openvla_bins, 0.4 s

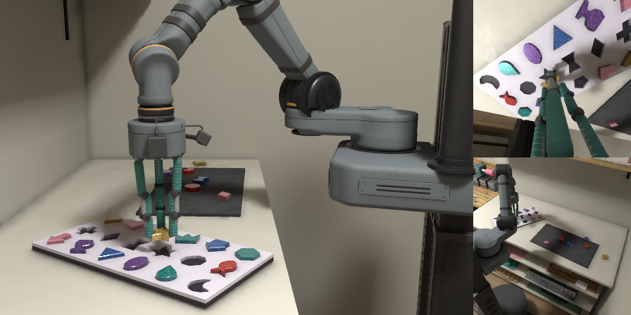R -139 128 916, 1 98 22, -93 -7 36, 34. Base. Camera 1197, 0 -98 -20

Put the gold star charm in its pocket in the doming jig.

128 140 128 128 128 128 48 128 128 128
